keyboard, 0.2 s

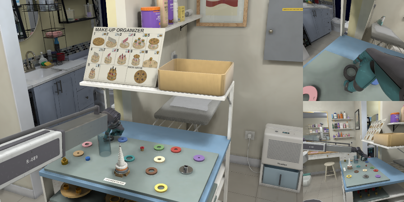R -252 744 1463, -39 91 16, 43 2 90, 37, tips 15 9 122, 15 86 123, 7 36 87, -9 31 78, -18 32 70. Base. Camera 775, -1 35 94, 100 4 0

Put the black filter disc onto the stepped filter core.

> f3
